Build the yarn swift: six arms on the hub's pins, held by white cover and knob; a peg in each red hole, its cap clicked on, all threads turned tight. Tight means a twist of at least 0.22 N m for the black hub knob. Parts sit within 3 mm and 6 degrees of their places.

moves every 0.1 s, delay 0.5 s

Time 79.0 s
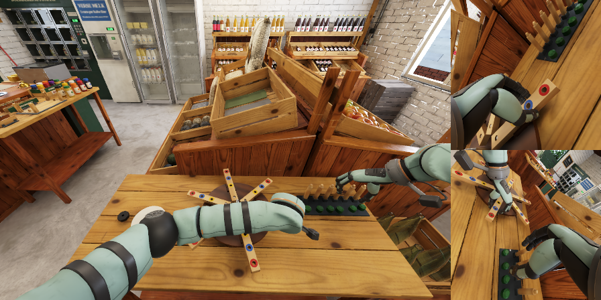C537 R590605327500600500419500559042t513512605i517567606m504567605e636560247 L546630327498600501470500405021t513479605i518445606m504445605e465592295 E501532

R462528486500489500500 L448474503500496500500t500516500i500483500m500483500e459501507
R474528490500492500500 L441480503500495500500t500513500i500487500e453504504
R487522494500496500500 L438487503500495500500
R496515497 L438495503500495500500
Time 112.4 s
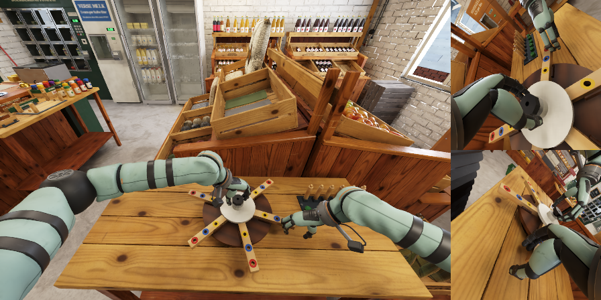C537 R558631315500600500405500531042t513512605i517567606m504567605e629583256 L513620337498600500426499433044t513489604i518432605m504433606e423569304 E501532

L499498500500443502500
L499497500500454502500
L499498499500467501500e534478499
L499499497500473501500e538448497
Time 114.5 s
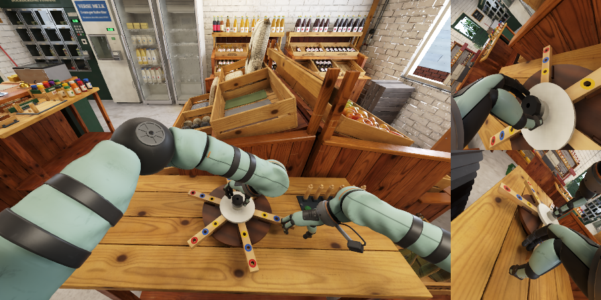C537 R557631315500600500405500531042t513512605i517567606m504567605e628583256 L512620338499600498579500438041t513488605i518434605m504434606e470539303 E501532

L499499498500535500500t500490498i500506498m500505498
L499499498500550499500t501478495i499512497m500508498
L499499498500556499500t502472492i499518495m500509497
L499499497500557499500t501474492m500509497
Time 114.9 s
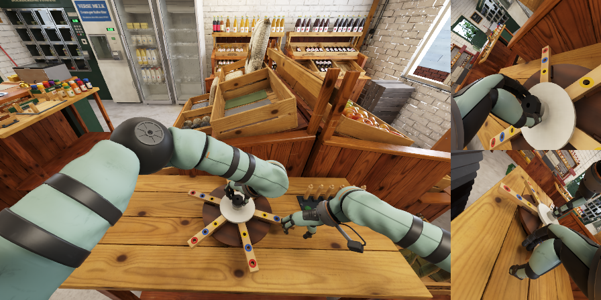C537 R557631315500600500405500531042t513512605i517567606m504567605e628583256 L512620338498600498574500433035t513485605i518438606m503438606e468539304 E501532

L498499497500558499500t501474492i500519495m501510497
L498498498500557500500m501511497e454510499
L498499498500553500500t500475492
L498500497499549499500e480492496
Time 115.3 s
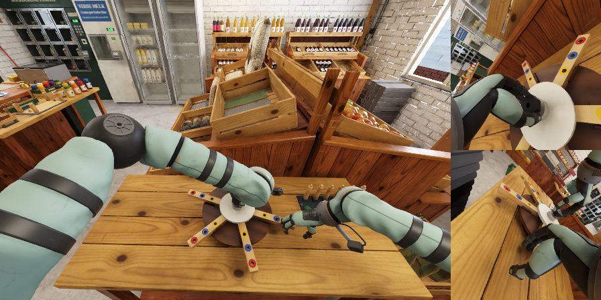C537 R557631315500600500405500531042t513512605i517567606m504567605e628583256 L513620338498600500505500400031t514482604i518438605m503440605e451540308 E501532

L497499498499544499500
L497499500500537499500
L498499501500533499500e491523501
L499499500500534500500e485552501
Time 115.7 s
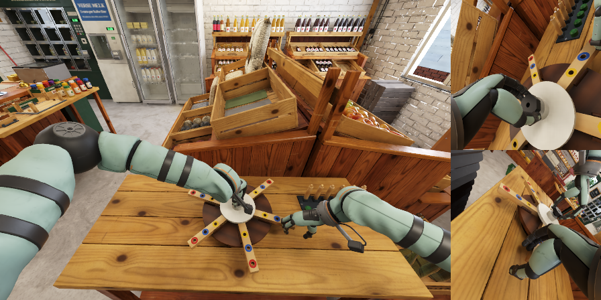C537 R558631315500600500405500531042t513512605i517567606m504567605e629583255 L513619337498600501437499422030t514482604i519439605m503440605e432543307 E501532

L497499499499543500500
L496499500499553500500
L497499500500557500500
L498499500500556499500
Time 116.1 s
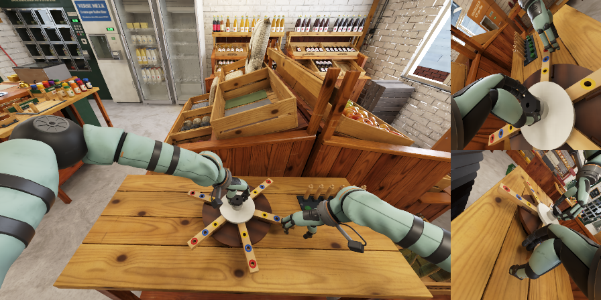C537 R558631315500600500405500531042t513512605i517567606m504567605e628583256 L512620337499600502404500471030t513482604i519440605m503440605e428544307 E501532

L499498500500550500500e554519499
L498498499500541500500e552517495
L498499499500531501500
L498499499501522501500
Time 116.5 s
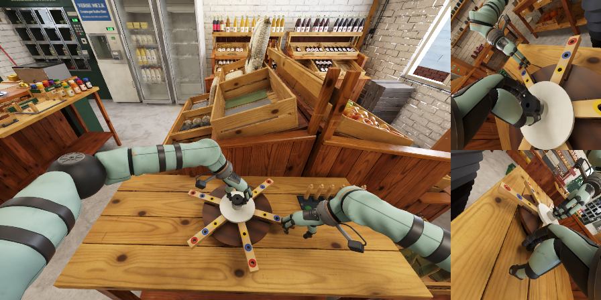C537 R558631315500600500405500531042t513512605i517567606m504567605e628583255 L512619337501600502415500552030t513482604i519440605m503439605e433563307 E501532

L498498499501512501500t501482495i498513497m501509497
L498498499i498512497
hold
Lt502481495i499513497
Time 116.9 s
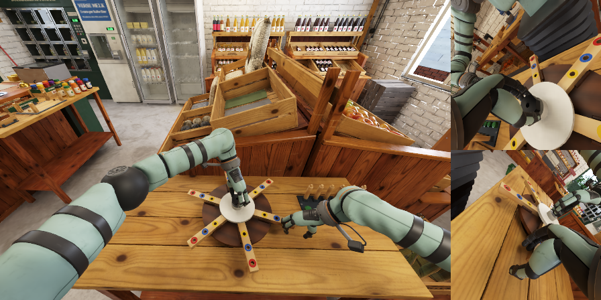C537 R557631315500600500405500531042t513512605i517567606m504567605e628583255 L512620337503600500456501590030t513482604i519440605m503439605e454569306 E501532

Lt501484497i499511498m500507498
Lt500495499i500504499m500503499
L498498499501497500500t500501500i500499500m500499500
L498499499501489500500t500501500i500499500
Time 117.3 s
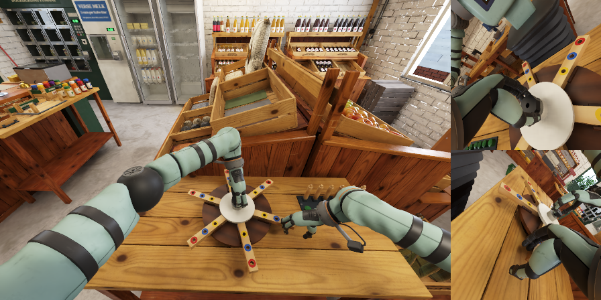C537 R557631315500600500405500531042t513512605i517567606m504567605e628583256 L512620337502600500463501593031t513483604i518439605m503439605e458568306 E501532

L498499499500480500500t500502500i500498500m500498500e478513501
L499499499500464500500t500502500i500498500m500498500
L499499498500449500500t500506500i500495500m500495500
L499498498500443500500t500504500i499496500
L500498498500442499500i499498500
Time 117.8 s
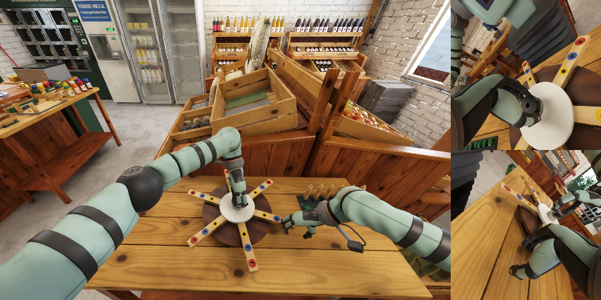C537 R557631315500600500405500531042t513512605i517567606m504567605e628583256 L512620338502600501459500591034t512484604i518437605m503438606e455569306 E501532

L501498498500442499500m500500499
L501498498500442499500m500501500e473492496
L501498498501443499500
L501499498501443499500
